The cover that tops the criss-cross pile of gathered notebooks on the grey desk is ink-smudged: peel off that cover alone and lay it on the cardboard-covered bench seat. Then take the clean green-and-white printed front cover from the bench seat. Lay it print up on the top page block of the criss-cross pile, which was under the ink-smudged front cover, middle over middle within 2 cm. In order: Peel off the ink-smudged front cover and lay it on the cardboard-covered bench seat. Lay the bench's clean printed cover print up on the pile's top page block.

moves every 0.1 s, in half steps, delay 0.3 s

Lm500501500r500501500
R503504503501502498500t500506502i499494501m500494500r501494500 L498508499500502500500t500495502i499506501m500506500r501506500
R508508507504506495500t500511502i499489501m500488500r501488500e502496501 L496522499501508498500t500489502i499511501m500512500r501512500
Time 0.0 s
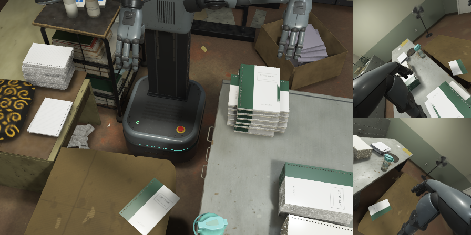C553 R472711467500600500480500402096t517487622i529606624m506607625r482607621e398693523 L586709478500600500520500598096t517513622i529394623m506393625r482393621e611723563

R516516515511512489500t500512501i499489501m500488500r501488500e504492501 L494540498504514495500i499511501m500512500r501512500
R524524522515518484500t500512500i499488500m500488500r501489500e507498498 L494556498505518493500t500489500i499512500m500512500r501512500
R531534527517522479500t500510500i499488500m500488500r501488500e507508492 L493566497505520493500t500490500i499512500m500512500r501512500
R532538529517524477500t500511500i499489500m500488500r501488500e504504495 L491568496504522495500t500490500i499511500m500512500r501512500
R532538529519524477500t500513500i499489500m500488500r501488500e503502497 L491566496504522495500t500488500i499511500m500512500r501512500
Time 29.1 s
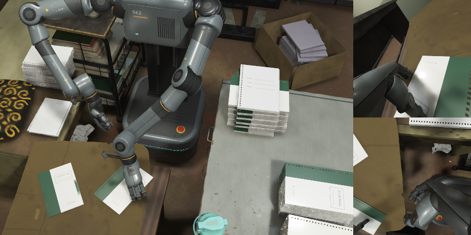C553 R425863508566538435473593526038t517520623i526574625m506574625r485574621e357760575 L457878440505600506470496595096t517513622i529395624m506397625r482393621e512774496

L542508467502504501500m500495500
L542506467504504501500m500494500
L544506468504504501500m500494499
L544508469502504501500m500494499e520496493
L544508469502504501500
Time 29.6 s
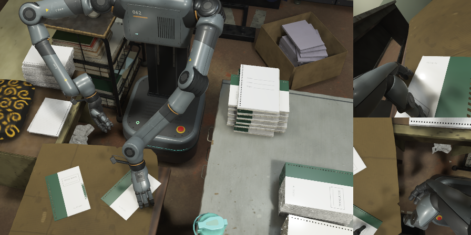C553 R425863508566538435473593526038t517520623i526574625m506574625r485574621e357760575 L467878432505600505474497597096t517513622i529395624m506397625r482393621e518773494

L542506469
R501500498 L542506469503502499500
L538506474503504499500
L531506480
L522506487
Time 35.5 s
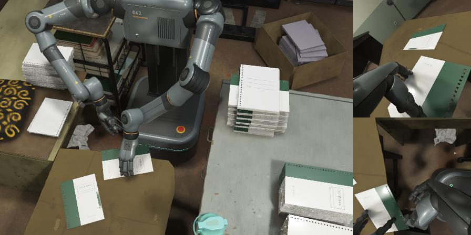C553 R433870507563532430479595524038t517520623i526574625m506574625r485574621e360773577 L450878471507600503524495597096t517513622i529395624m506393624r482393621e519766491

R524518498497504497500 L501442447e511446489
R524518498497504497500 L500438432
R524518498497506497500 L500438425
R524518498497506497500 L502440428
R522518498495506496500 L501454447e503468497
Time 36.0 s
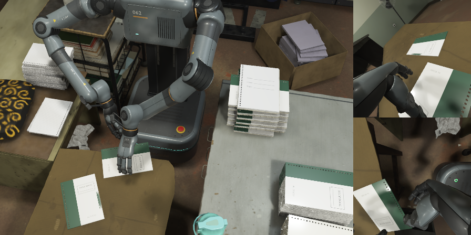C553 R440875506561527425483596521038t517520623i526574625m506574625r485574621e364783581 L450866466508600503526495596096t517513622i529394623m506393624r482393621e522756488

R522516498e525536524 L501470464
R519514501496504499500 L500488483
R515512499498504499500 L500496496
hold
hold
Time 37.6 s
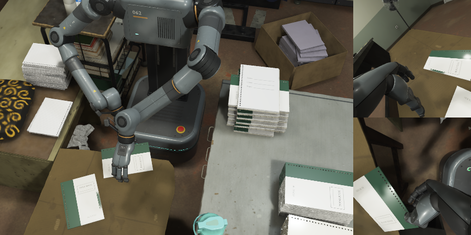C553 R450881498556521420488598517023t517526623i525565625m506565625r486568621e375800586 L450839441506600504526495596068t517497626i527416625m506410624r483409621e526740487

Rt500504500i499493499m500494499r500496500 L512408447502504501500t500489500m500505500r500505500e514460508
Rt500504500i499493499m500494499r500496500 L518408453504504501500t500488500r500504500e516460508
R500500500t500504500i499494500m500494500r500496500 L526408461504504501500t500498500i500502500e522462509
R500500500t500505500m500496500r500496500 L534412468502506501500t500494499i500505499m500504499e529464509
Rt500505500r500496500 L540416473503508499500t500497500i500499500m500501500e535468509
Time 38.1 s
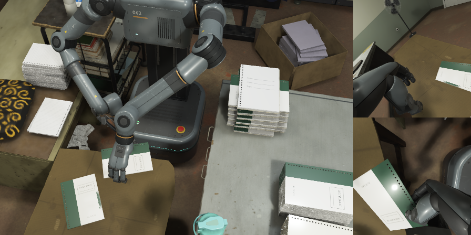C553 R452881492556521420488598518008t517531624i524556625m506556625r486562621e378802580 L452815425504600506528493596048t517489624i526425625m506423624r485422621e529729488

Rt500505500r500496500 L548418480504508500500t500495500i500501500m500501500e539468510
R499496508499500497500t500505498i500494498m500497499r501492500 L555418485504508500500t501490499i500503500m500502500
R496490516t501512495i499490496m500495497r501491500 L561418491505510498500t500499500i500499500m500499500
R494472517494500498500t502517493i499487495m500493497 L569420498505510498500
R495454513493500497500m500495497r500496499 L575422505505510498500
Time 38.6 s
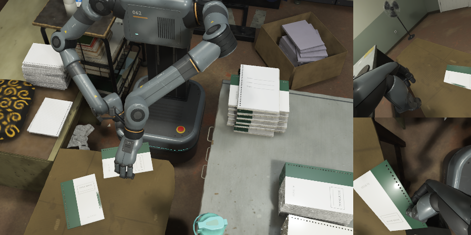C553 R452881492556521420488598517000t517536624i524552625m506552625r487556621e378802580 L462792418504600509534490593039t517482623i526427625m506426624r485425621e538719491

R496440509491500495500t502518494m500495498 L582424510505512498500e560472527
R499434504492500493500i499488495m500496498 L584424510506514496500
R501444503493500495500 L583426512506514496500
R499458502495500496500 L585426513508512497500
R499478502496500499500 L583428512507512498500
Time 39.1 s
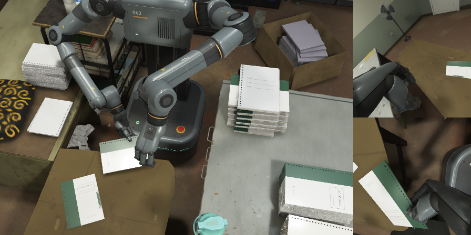C553 R450870496556515419492599512000t517536623i524550625m506550624r487549621e374798587 L482771418507599512543486589039t517481623i526425625m506425624r485425621e553712496

L575434511505512498500e533486525
L557450507503508497500
L536468505503504497500
L516486502503502499500
L504496500
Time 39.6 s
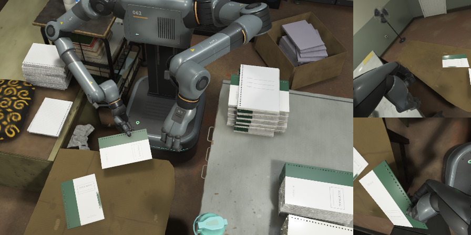C553 R450862496556511418493599509000t517536623i524550625m506550624r487549621e372795590 L503752422511598516553481583039t517481623i526425625m506425624r485425621e566708504

hold
hold
R500484500500498500500 L512500509501502498500
R503464499500496500500 L529500520501504496500
R503436497500490500500e470456478 L552500532501506496500
R506412496500486500500e459438467 L569500543502508494500
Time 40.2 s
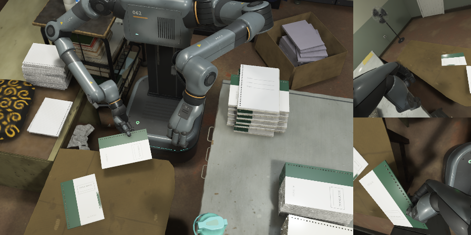C553 R450863496556511418493599509000t517536623i524550625m506550624r487549621e372795590 L506749422511598517554480582039t517481623i526425625m506425624r485425621e568707505

R506396496500484500500e457426467 L576502548502510494500
R505388498500482500500e463420469 L578502549504510495500
R506386496500482500500e466416470 L580500549505510493500
R508388497500482500500e473418475 L577502551503510493500
R512388496500482500500e480424480 L577502551503510493500
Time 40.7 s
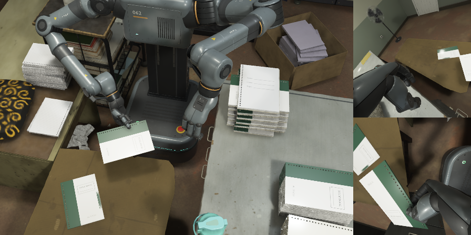C553 R451844495564512424492599509000t517537623i524551625m506550624r487549621e364783584 L521749431517597517558476578039t517481623i526425625m506425624r485425621e579709513

R518392498500480500500e487434482 L578500549505510493500
R526396499498480499500 L578500549505510493500
R530398499498478499500 L577502551505510493500
R540400500500476500500 L577502551505510493500
R549404501499476502500 L578502549505510493500
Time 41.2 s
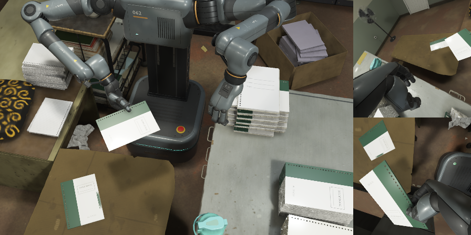C553 R454815495575513436490599509000t517537623i524551625m506550624r487549621e357762578 L542750444524595518563471572039t517481623i526425625m506425624r485425621e593713527

R557408502500476500500t503518493m500497499 L578502549505508493500
R561410502500474500500 L578502549503508493500
R565412503500474500500 L576502548503510493500
R568414502500474500500 L577502551505510493500
R570418503500476500500 L578500549505510493500
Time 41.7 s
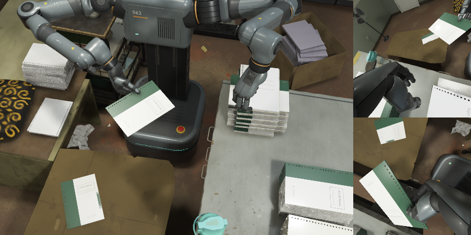C553 R466789496587514453487599507000t517537623i524551625m506550624r487549621e358757568 L563750458531593518568465565039t517481623i526425625m506425624r485425621e602720541

R571424504499476502500 L578500549505510493500e512530543
R574434502499476502500 L577502551505510493500e510532542
R577442501500478500500 L577502551503510493500e508532541
R579452500500480500500 L577502551503510493500
R578460502500480500500 L572502547504508495500
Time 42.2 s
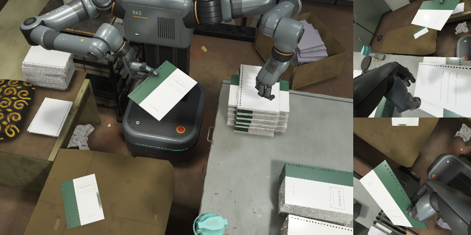C553 R485766497595516474485599504000t518537623i524551625m506550624r487549621e368757543 L584750471538591518571459557039t517481623i526425625m506425624r485425621e606727554

R581470501499482502500 L557500536504506495500
R584478498499484502500 L538500525501504496500
R586488498499484502500 L519500512
R588496499500486500500
R589502497500488500500 L500500500503500499500
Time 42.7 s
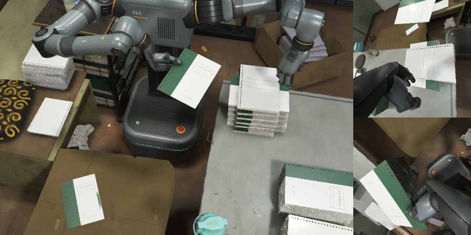C553 R506754498598517493483599501000t518537623i524551625m506550624r487549621e386752523 L603751483544588516573454550039t517481623i526425625m506425624r485425621e607734564

R589504497499488502500
R589506497499488502500 L498500499500500500500
R591506498500488500500
R591506498498488499500
R589504497497488501500
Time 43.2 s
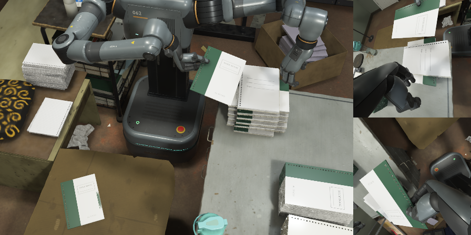C553 R530753498598519507481598499000t518537623i524551625m506550624r487549621e408747511 L606751485545588517573453549039t517481623i526425625m506425624r485425621e607735565

R587504497499488502500
R584504498500488500500
R565504497500492500500
R542502497500496500500
R518498498
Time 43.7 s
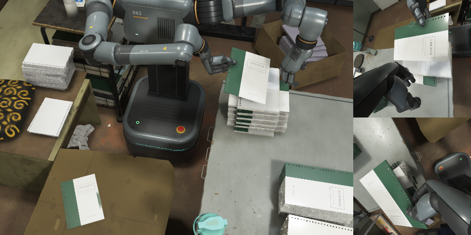C553 R554755498596521519479598496000t518537623i524551625m506550624r487549621e432744508 L606751485545588517573453549039t517481623i526425625m506425624r485425621e607735565

R504498500499500497500
hold
hold
R498504499499500504500
R498510499499500508500 L499500502
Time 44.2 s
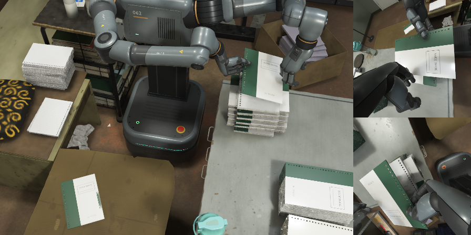C553 R565756498595522523479598495000t518537623i524551625m506550624r487549621e443743509 L606751485545588517573453549039t517481623i526425625m506425624r485425621e607735565

R500514500498500512500 L497506503
R502518501497500514500 L492514505
R502520501496500516500 L489520507
R500520500496500516500 L486524508
R500520500494500515500 L484526509
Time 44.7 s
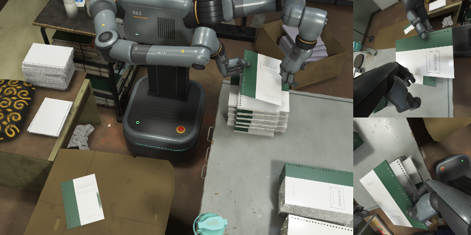C553 R565758498594526523474596494000t518537623i524551625m506550624r487549621e444742509 L605751485545588516574453549039t517481623i526425625m506425624r485425621e607735566

R500520500495500513500e513480505 L483526511
R501516498498500512500e511474506 L486526510
R501512498498500510500e511480506 L486526510
Re507488503 L486524508e495502518
R500502500 L490516505
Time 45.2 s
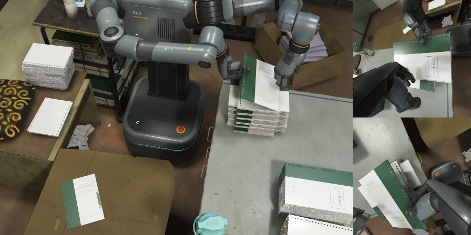C553 R565764498589540522461592490000t518537623i524551625m506550624r487549621e449738511 L602758487545588517573453549039t517481623i526425625m506425624r485425621e607737570

L495508502
R500500500499500502500
Rt501517494
hold
Rt501513495i499490496m500498498r500499500 L499500502
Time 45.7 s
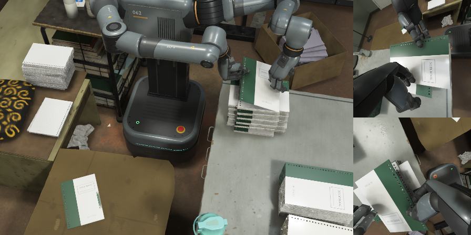C553 R565766497587544522457590490000t518537623i524551625m506550625r487549621e450735511 L599763489545588516574453549039t517481623i526425625m506425624r485425621e606737573

Rt501505499i500497499m500499500 L497504501
Rt500499500i500501500m500501500r500501500 L498508499
R499500502t500499500i500501500m500501500 L500512500
Rt500498500i500503500m500502500r500502500 L499514502
Rt500498500m500503500r500503500 L497512501
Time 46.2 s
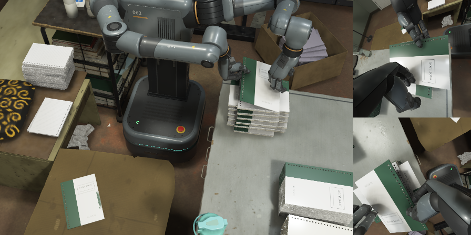C553 R565766497587545522457590489000t517536623i524552625m506551625r487549621e450734512 L599764489545588516574453549039t517481623i526425625m506425624r485425621e606738573

R500500500t500494500i501510501m500507500r499507500 L498510499
Rt500494500i501512500m500510500r499509499 L498506499
Rt500496500i501508499
Rt499500500i500502499m500505500r500505500 Li500496501
Rt500501500r499506500
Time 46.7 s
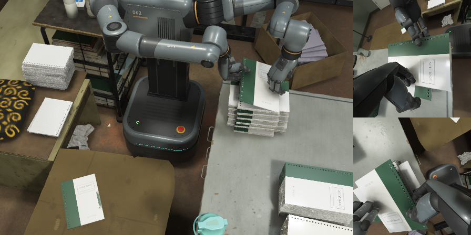C553 R565766497587545522457589489009t517532624i525559626m506556625r487555621e450734512 L598766489545588516574454549038t517481623i526428624m506425624r485425621e606738574

Li500495501
Rr500502500
R496500500499500504500r500499500 Li501494501
R490498503497500507500
R485498505498500512500 Li501494501
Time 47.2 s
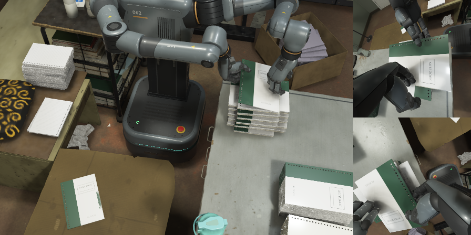C553 R565766497587545522457589489017t517530623i525564625m506563625r486565621e450734512 L598766489545588516574454549038t517481623i526427624m506425624r485425621e606738574

R482498508497500514500i500499499 Li501493500
R480498507496500516500
R481498506496500516500i500499499 L502504501
R483498506496500516500 Li501494501
R482498508496500516500
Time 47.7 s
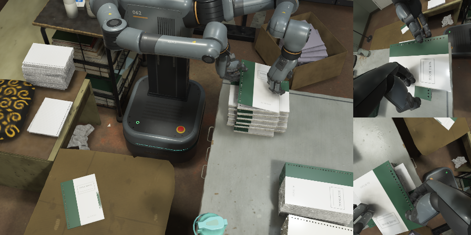C553 R561766499582553520449585487017t517530623i525564625m506563625r486564621e451731512 L598766489544588516574454549039t517481623i526426624m506425624r485425621e606738574

R478492507496502516500i500499500 L500504500
R474484505498504512500 L500502500
R468470505500506506500i500500501 L500492500
R464458504501510503500 L502478501i500496501
R469460503499510502500 L501464498i500499500
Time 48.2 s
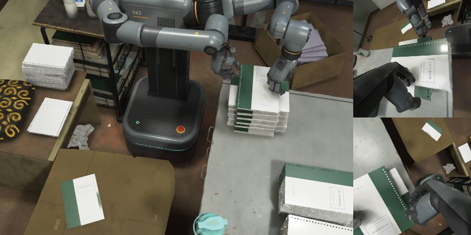C553 R555765500574565517437576485016t517530623i525563624m506563625r486564621e451726513 L598767489544588516574454549040t517481623i526424625m506425624r485425621e606738574

R478470502500506500500 L500456500i500504499
R489484502 L502460501
R496496500500502500500 L502470501i500503500
L501482498
Li500501500
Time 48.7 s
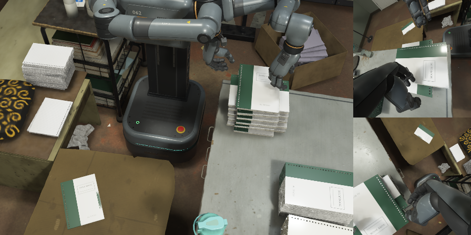C553 R548756501574566512435575489016t517530623i525563625m506563625r486564621e445721514 L599759489545588516574454549041t517481623i526423625m506425624r485425621e606736572

hold
hold
R490494498t500495500i501506500m500505500r500505500 L501490496499500502500t500506500i501494500m500494500r499494500
R475488497500504500500t500489500i501511500m500511500r499511500 L504476491500500506500t500512500i501489500m500489500r499489500
R455480496501506498500t500484500i502516500m500516500r499514500 L505460482498498512500t500517500i501484500m500484500r499485500
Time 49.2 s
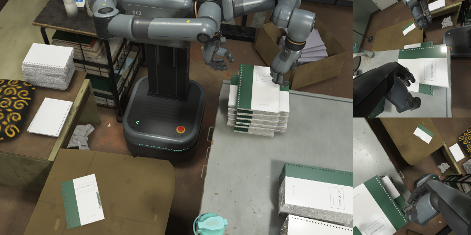C553 R548756501574566511435575490016t517530623i525563625m506563625r486564621e445720513 L599756489545588516574453549040t517481623i526425625m506425624r485425621e607735571

R439474496501508496500t500482500i502517500m500518500r498517500 L507452477497498514500t500518500i502484500m500482500r499484500e503490465
R433472496501510496500t500482500i502518500m500517500r498518500 L509446476499498515500t500517500i502482500m500482500r498482500
R434472494501510498500t500482500i502518500m500518500r498518501 L509446476499498515500t500515498i501485499m500484500r499484500
R436472495501508498500t500483500i502518500m500518500r499515500 L509448478497496514500t500510498
R436472495501508498500t500484498i502516498m500517499r498517500 L509450478497496514500r500495500
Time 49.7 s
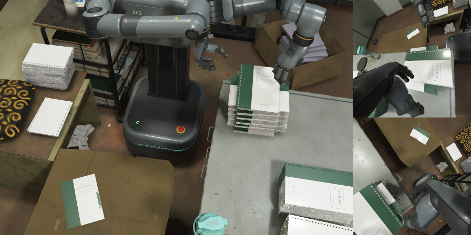C553 R537751500576565508436576493052t517512624i527581625m506582625r484581621e436719512 L600747484537592516577461551077t517500624i528406625m506406625r483407621e607733566

R435472497501510498500t500489498 L505458481498498512500
R438472496501510498500m500506500 L504470484499500508500
R450478496501506498500m500502500 L503484493500500504500
R467486498500504500500 L503494499499500502500
R485492499500502500500
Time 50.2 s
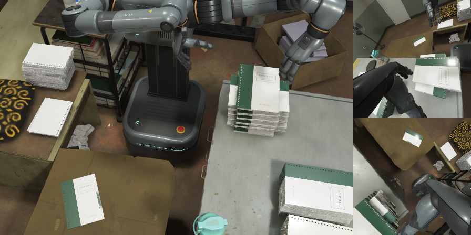C553 R520744498578563501437578499096t517489622i529605624m506606624r482606621e419718514 L602734478524596515580472553096t517513622i529394624m506393625r482393621e606728557

hold
R500500500
L498500499
hold
hold
hold
